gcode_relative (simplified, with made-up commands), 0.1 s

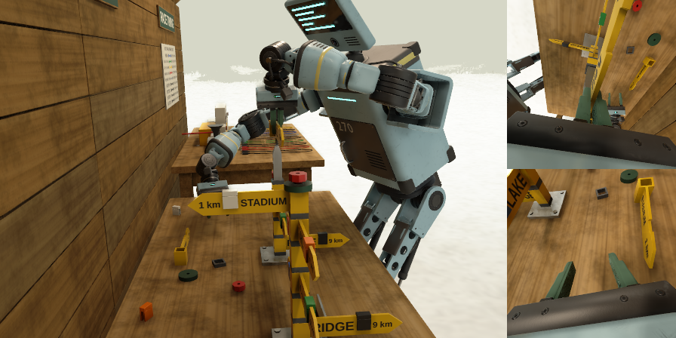R 596 -132 77, 8 72 -69, 99 -10 0, 58. L 515 194 411, -10 -23 -97, 93 -37 0, 5. Base. Camera 1103 1367 610, -39 -89 -23, -91 41 -4

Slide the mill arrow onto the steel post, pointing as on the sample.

T2 G91 G1 X-0.4 Y0.5 Z-12.3 A0.2 B0.0 C-0.1 S0.3
